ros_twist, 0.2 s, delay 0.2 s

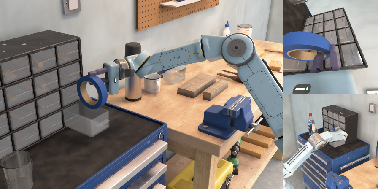R 716 159 206, 34 94 0, 0 0 100, 18. Base. Camera -22 890 606, 54 -73 -41, -80 -60 0

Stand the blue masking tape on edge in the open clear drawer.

twist: {linear: {x: 0.024, y: 0.002, z: -0.081}, angular: {x: 0.00, y: 0.00, z: -0.04}}
gripper: {position: 0.000}
cmd_vel: {linear: {x: 0.000, y: 0.000}, angular: {z: 0.00}}
